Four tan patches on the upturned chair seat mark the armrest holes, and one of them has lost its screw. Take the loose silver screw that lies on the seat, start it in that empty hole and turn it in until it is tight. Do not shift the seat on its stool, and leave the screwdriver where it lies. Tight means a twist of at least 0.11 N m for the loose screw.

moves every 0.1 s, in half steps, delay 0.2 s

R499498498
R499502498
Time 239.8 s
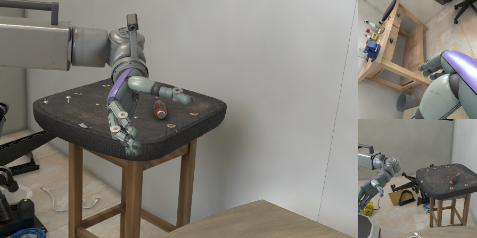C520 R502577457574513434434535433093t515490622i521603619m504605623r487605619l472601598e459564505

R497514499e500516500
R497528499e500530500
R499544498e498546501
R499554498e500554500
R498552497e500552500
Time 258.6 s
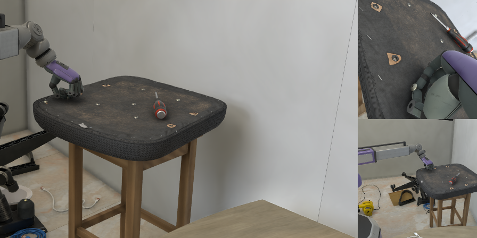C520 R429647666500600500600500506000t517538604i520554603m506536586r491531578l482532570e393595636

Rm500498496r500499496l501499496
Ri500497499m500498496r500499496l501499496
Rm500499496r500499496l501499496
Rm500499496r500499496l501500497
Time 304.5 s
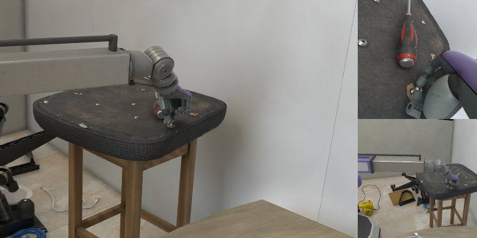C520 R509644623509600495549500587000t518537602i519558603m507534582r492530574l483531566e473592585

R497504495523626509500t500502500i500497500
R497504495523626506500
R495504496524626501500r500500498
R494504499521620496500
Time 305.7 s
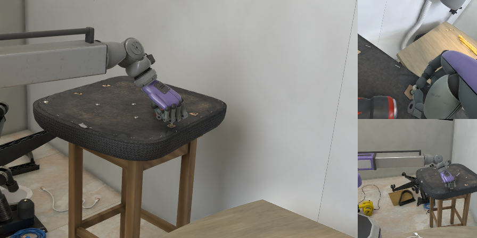C520 R508644623509598517590499455000t516538603i519557603m507534579r492530572l483531564e459594606

R502502499495476503500r500500499
R502502499491450504500t500498501i499501501r500500499
R502502499485422503500t500498501i499502501
R502500499479396502500t500495502i499505502
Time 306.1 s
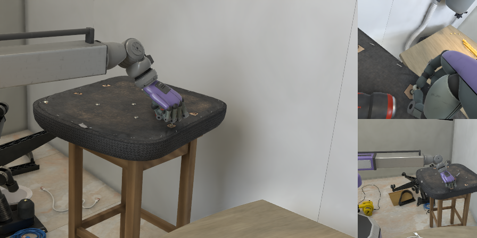C520 R508644623506599516594500467000t517537603i519558602m507534579r492530573l483531564e460594602

R501500502477382498500t500495502i499505502
R501500502478374493500t500497500i499504502
R501498502479372487500t500500499i500502501
R502494499483372482500
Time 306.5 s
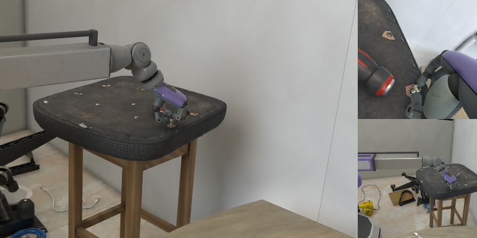C520 R508644623499600500590501544002t517532605i518563604m507534579r492530572l483531564e466593591

R500494500487376480500i500499500l500500501
R500494500492392481500i500499500m500501503r500501502l500500502
R501496502497414485500r500501503
R498496501502450492500t501500500m500501503l500500502
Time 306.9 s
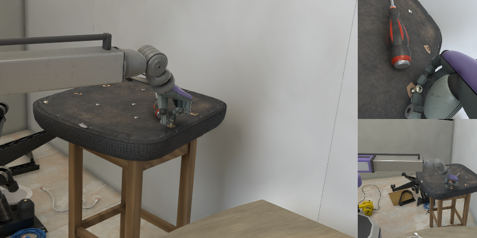C520 R509644623512599494537501593001t517533604i518563604m507534579r492530573l483531564e477592583

R499496498501478497500m500501503r499501503l500501502
R499496498m500501503l500501503
hold
Rm499501502r500500501l500501502
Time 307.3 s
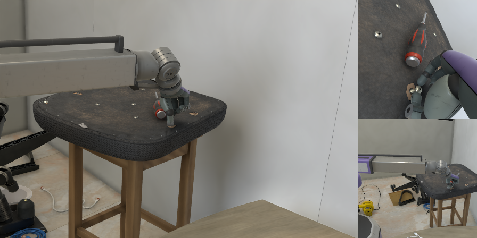C520 R510644623519598498508500600001t517533604i518563604m507535583r491531576l483531567e481592582

Rm499501502l500501502
Rt500501500i500499500l500501502
Rt500505500i500496499l500500502
R499500498500502500500
R499500498500504500500i501496499
R499500498501506502500t500501500i500500501
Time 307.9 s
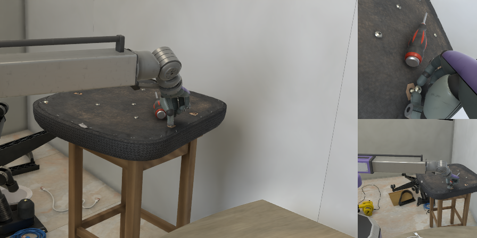C520 R510644623519598498508500600000t518535604i519561604m506537586r491531578l482532570e481592582

R499500498501510502500t501502498i501496498m500499499r500500498l500500499
R499500498501514502500t501507496i501491495m501498496r500499496l501499497
R499500498501528504500t501510494i502487492l502499496
R499502498503546508500i502489494m500498496r500499496l502499496
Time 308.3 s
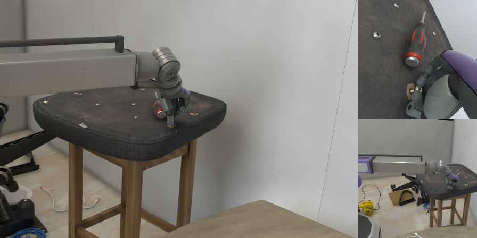C520 R510644623518598498513500599000t518537603i519560604m506536586r491531578l482532569e480593582

R501504497507578514500t501507497i501493497m500498496r500499496l501499496
R499504496511606519500t501504499i501496498m500499496r500499496l501499497
R499504496515622519500t501501501i500498500m500499496r500499496l500500498
R498506494519626514500m500500498l500501500
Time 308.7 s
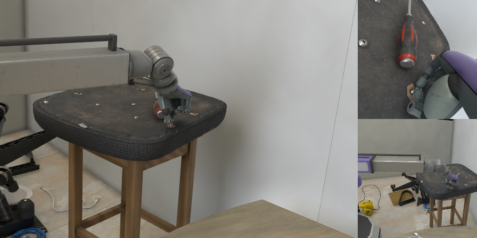C520 R509644623506600496558500582000t517539602i519557602m507533580r492530573l483530564e473592585

R498506494521626510500
R498506494523628506500m500501502r500500499l500501502
R497506495524628501500
R495506496521620496500
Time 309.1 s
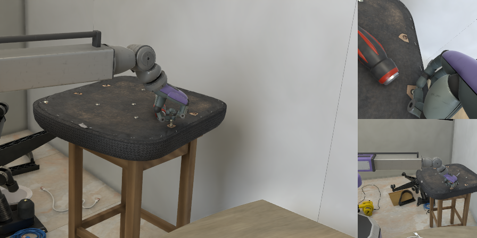C520 R508644623498600507598500521000t518539602i519557602m507533578r492529571l483531563e463593595

R497506495514580496500
hold
Rt500502499m500500501r500501500l500500502
hold
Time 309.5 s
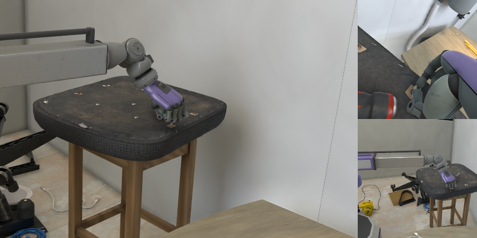C520 R508644624508598518590500457000t518538603i519557602m507534580r492529572l483531563e460594605

hold
R501506497498498501500t500501500i500499500r500500499l501500500
R501506497498494501500t500500501i500500501m500500499l500500499
R501504497498486501500t500499500i500501500
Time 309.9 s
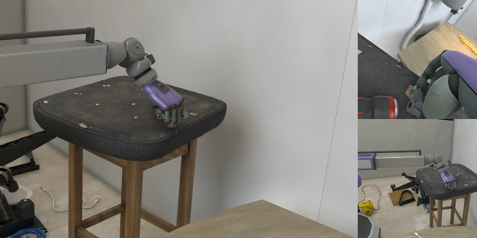C520 R508644624508598517590500457000t518538603i519557602m507534580r492530572l483531564e460594606

R501504497496476501500
R501504497489450502500t500498500i500502500
R501502497485424503500i499502501
R502502499479398502500t500495502i499505502
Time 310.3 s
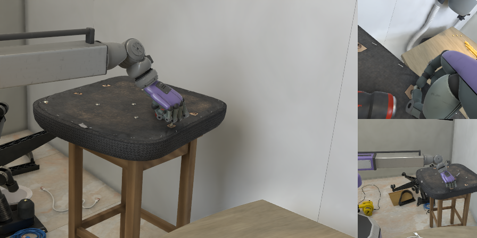C520 R508644623505599515596499473000t519537602i519558602m507534579r492530572l482531563e460594602

R503500501477382498500t500495502
R503500501478374493500t500497500i499505502
R502496499479372487500t499500499i499502501
R502494499483372482500i500500501
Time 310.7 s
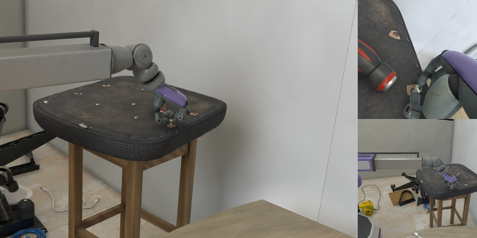C520 R509645623499600500590501545001t519532604i518563604m507534579r492530572l482531563e466593591

R501494502488376482500m500501503r500500502l500501502
R501494502493392483500r500501503l500500504
R500494500497416485500t500500501l500501506
R498496501501450490500m500501503r499501503
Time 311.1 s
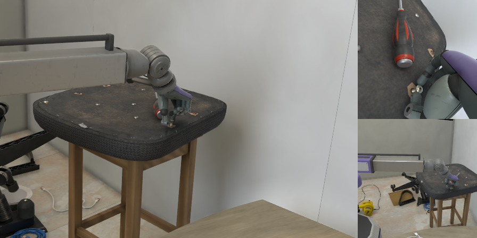C520 R509644623514599495530501595001t518533603i518563605m507535581r492530573l482531565e477593583

R499496498502478496500
Rm499501503r500500502l500501502
Rm499501503
Rr500500501
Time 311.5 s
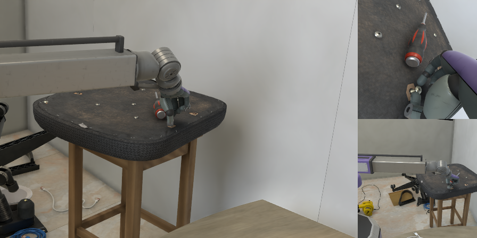C520 R510644623519598499508500600001t518533604i518563605m507535584r491531577l481532569e481593581

Rt499504500i500497500
R500498500500502500500t500505500i501495499
R500500500
R497500499498504501500t500501500i500499500
R497500499498508501500t500503498i500496498m500500499r500499498l501500499
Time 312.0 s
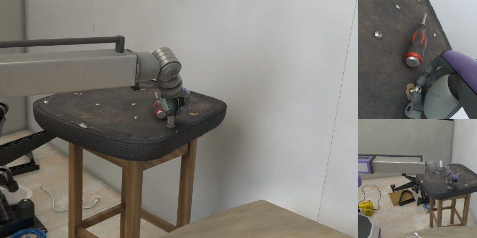C520 R510644624519598499509500600000t517536604i519560604m506536586r491532578l481532570e481593582

R499500498499512503500t501507495i501491495m501498496r500499496l502499496
R499500498502522503500t502511493i503488492
R501502497502536506500i502490494m500498496r500499496l502499496
R501504497505562511500t501508497i500493497m500498496r500499496l501499496
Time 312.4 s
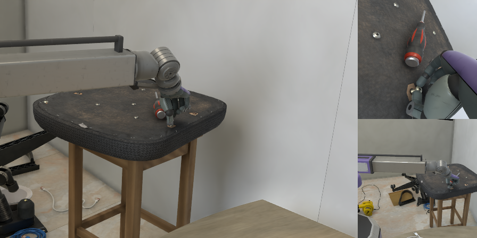C520 R509644624517599497514500599000t518537602i519557603m506535584r491531576l482532568e479593582

R501504497508592516500t501504500i497498501m500498496r500499496l501499496
R501504494512614518500t501502501i499499501m500499496r500499496l500500498
R503506493517624518500i499499500m500501498r500500497l500501500
R502506492521628513500m500501500r500500499l500501502
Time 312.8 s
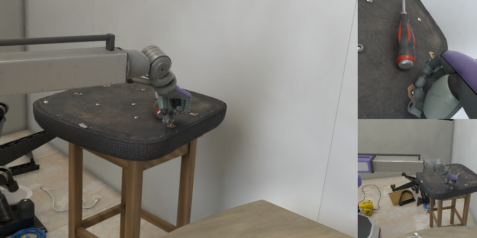C520 R508644624506600496558500582000t517540602i520555602m507533579r492530572l483530563e471592587

R499506491522630507500
R499506491523628502500
R496506491524626496500m500501502r500500501l501500502
R496506491518602495500
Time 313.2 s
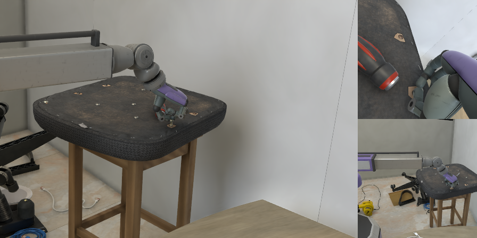C520 R508644624499600508599500511000t518540602i520556602m507533578r492530571l483531563e462593598

R497506492509558496500
R498506494503522498500
hold
R498506494
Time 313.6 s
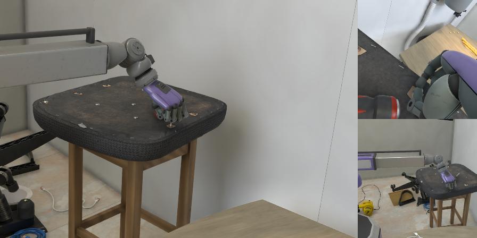C520 R508644624509598517590500456000t519539602i519556602m507534580r492530573l483531564e460594606

Rt499501500l500500501
R498506494499496503500t499499500i500500501m500500502r500501500l500500502
R498506494499492503500t499496501i499504501m500501504r500501503l499501504
R499504496497486502500t499494503i499507502m500501505
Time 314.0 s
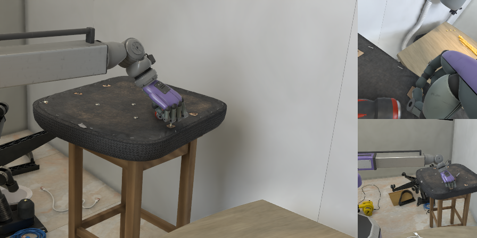C520 R508644624509598517590499456000t519539602i520556602m507534580r492530573l483531565e460594606

R499504496494476502500t498494503i498508503m500501503r499501503l500502504
R499502496489450502500t499496501i498508504m500501503r500501503l500501502
R501498497488424503500i499503502l500501502
R502494499481398501500t500500499r500500501
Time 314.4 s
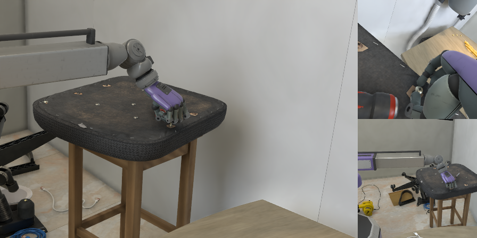C520 R508645623504599514596500473002t517532605i518563605m507535585r491531577l482532569e460594602

R503494501479382497500i500499500l500500502
R503496501477374491500
R503496501479374487500
R503494501484374484500
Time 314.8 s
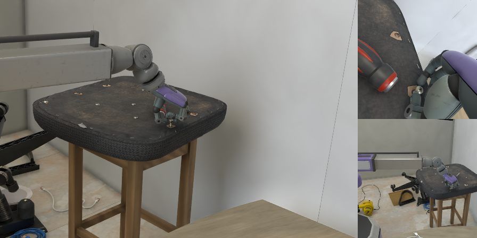C520 R508645623499600500589500545002t517532604i518563605m507536586r491532579l482533570e466593591

R501494502488376482500
R500494500493392483500
R500496500497416485500
R500496500501450490500
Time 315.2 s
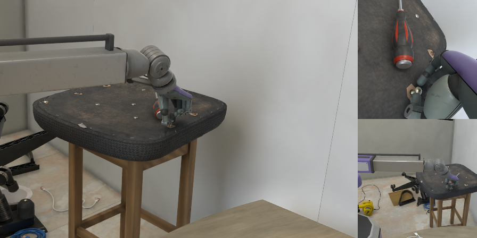C520 R509644623516599496523501597002t517532604i518563605m507536586r491532579l482532571e477593583

hold
hold
hold
Rt500501500i500498499
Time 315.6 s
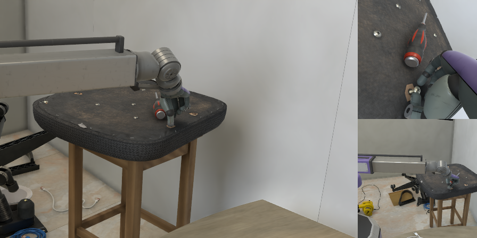C520 R510644624519598499508500600002t517532604i518563605m507536586r491532579l482532571e481593582

R498498497499502503500t500505500i501495499
R498498497499504503500i501495499
R498500497500506500500t500499500i501495499
R499500498500508500500t500499499i500498499r500500499
R499500498501514502500t501504497i501495497m500499498r500499496l501499498
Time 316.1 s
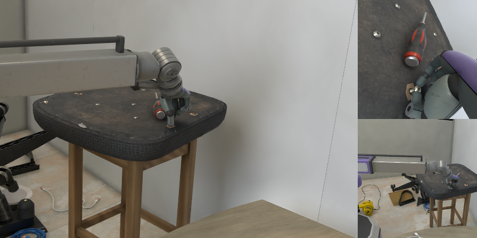C520 R510644623518598498510500599000t517535604i519559604m507536586r491532579l482532571e481593581

R499500496502528506500t502510495i502491494m500498496l502499496
R498500494504546509500t501507497i501493496m500498496r500499496
R498500494506578516500t500504498i500495497m500498496r500499496l502500496
R498504494509606518500t500500501i500499500m500498496r500499496l501499496
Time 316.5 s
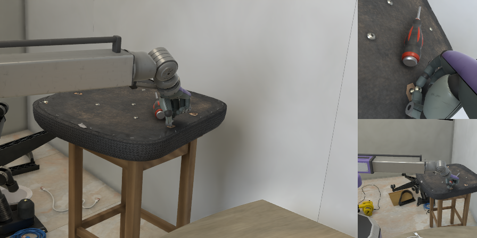C520 R509644623514599496528500596000t518537602i520557602m507534583r492531575l483531567e478593582

R498504494514622517500t500499501m500499496r500499496l501499496
R498504494519626514500r500499496l500500498
R497504495521626510500t500502500i500497500m500501498r500500497l500501500
R495504496522626504500m500501500r500500499l500501502
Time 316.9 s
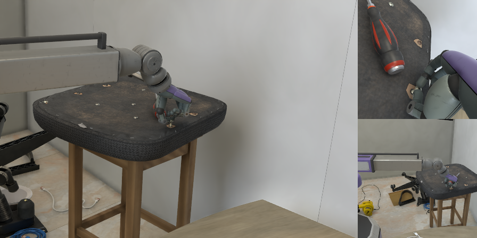C520 R508644623499600503591500541000t517537602i520557601m507533579r492529571l483531562e467593589

R495506496523626499500t501502500m500501501
R495506496521618496500
R496506498514580496500
R499506498506536498500
